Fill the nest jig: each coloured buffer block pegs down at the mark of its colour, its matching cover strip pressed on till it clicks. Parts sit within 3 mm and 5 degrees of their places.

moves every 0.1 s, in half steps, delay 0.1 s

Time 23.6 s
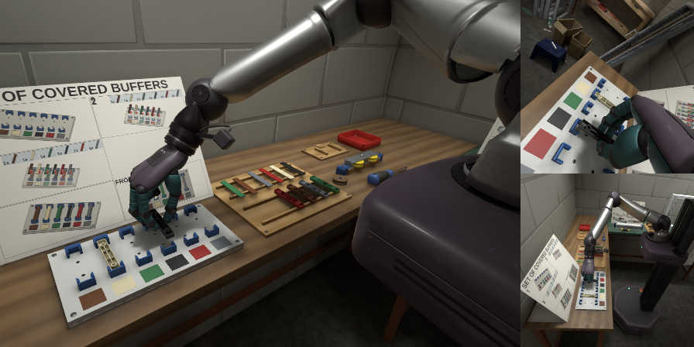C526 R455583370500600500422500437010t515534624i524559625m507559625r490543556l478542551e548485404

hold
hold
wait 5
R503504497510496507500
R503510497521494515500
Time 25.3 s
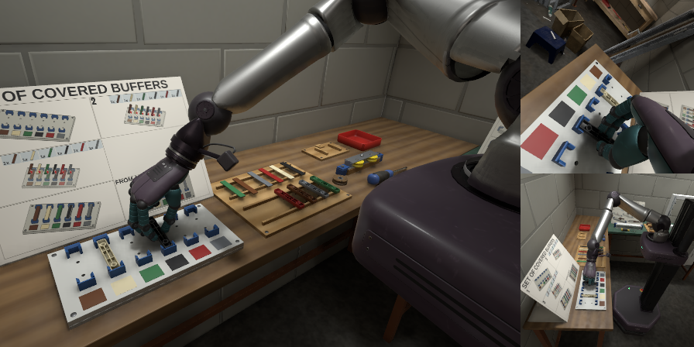C526 R454588369494600507424500435010t515534624i524559625m507559625r490543556l478542551e546484403

R501510502489500491500
R501512502492500494500
R501510502
R501506502498500499500
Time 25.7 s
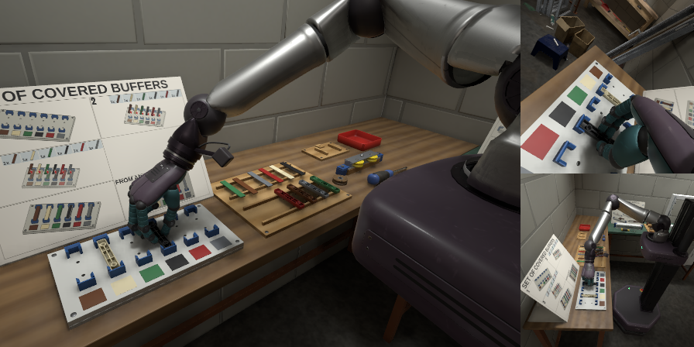C526 R454589369499600501424500435010t515534624i524559625m507559625r490543556l478542551e546489405

R502504501
hold
hold
Rt501508498i499496499m500496498
Rt500501500i500499500m500499500
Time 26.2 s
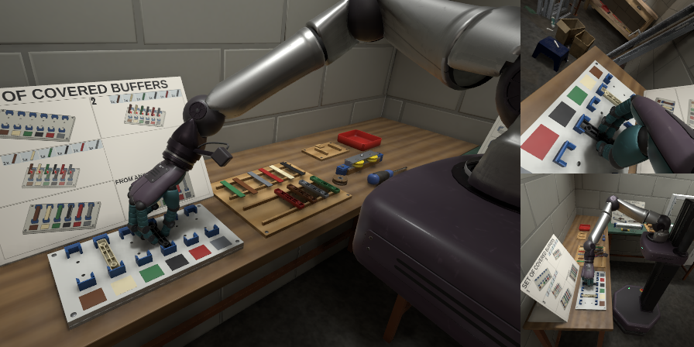C526 R454590369500600500424500435010t515534624i524559625m507558625r490543556l478542551e546490405

Rt500498500i500502500m500502500
Rt500496500i500504500m500504500
Ri500504500m500504500
hold
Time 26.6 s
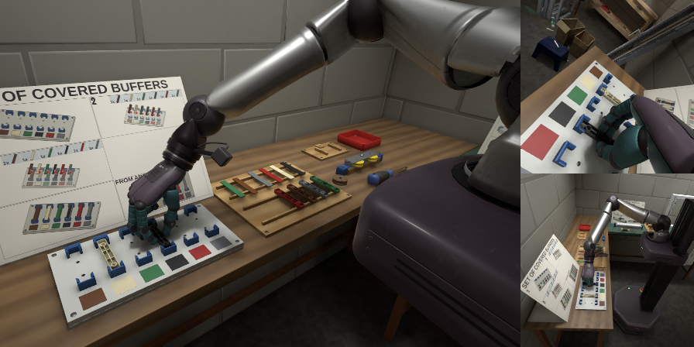C526 R454590369500600500424500435014t515532624i524561625m507561625r490543556l478542551e546490405

Rt500497500i500503500
Rt500496500m500502500
R502492499t500495501i500504501m500503501
R504472501t500495501i501504501
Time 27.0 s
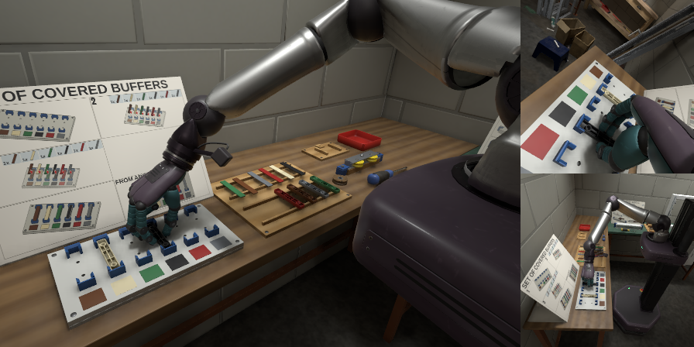C526 R454590369500600500424500435016t515531623i524562625m507562625r490543556l478542551e546490405

R517454508m500503501
R538440522t500501500i500501500r500500503l501498502
R568446539i500499500r500499503l500499503e582472511
R593462556r500498507l501498505e606488515
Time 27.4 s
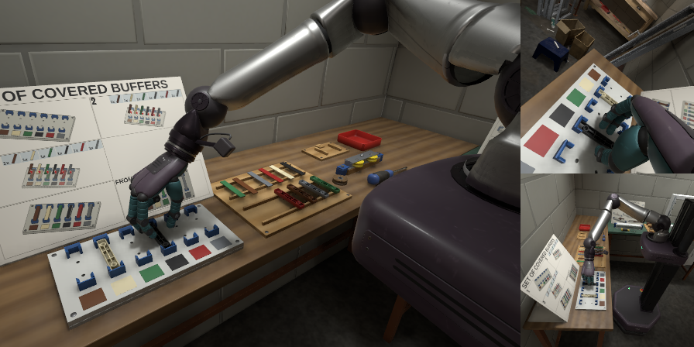C526 R457583371500600500424500435024t515527624i524566626m507566626r490542557l479541552e552485405

R613482567500502500500i500499500r500500504l500499504
R621492573r500499503
R624498576r500500502l500500502
R626498576r500500502
